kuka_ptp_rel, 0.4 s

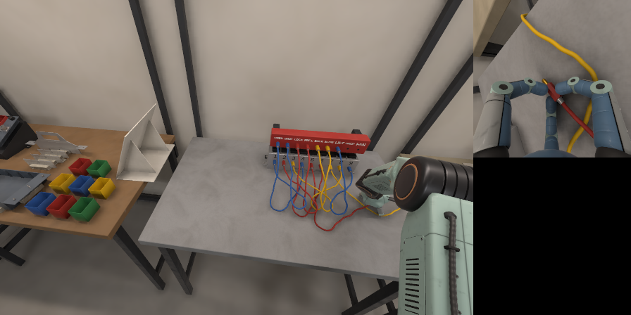R joints 17 55 79 -68 26 -77, 637 -309 868, 32 -54 -78, -39 68 -62, 15, tips 0 -16 131, 14 6 131, -14 6 132. Torso joints 305. Base. Camera 53 222 1565, 75 11 -66, 14 -99 0

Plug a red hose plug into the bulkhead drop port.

PTP_REL {A1 0.08, A2 -2.56, A3 0.92, A4 3.04, A5 0.61, A6 -3.45}
GRIP(0.2)
SET_thumb({thumb_x 0.0, thumb_y 2.7, thumb_z -0.9})
SET_index({index_x -3.2, index_y -2.2, index_z -1.8})
SET_middle({middle_x 3.9, middle_y -1.6, middle_z -1.7})
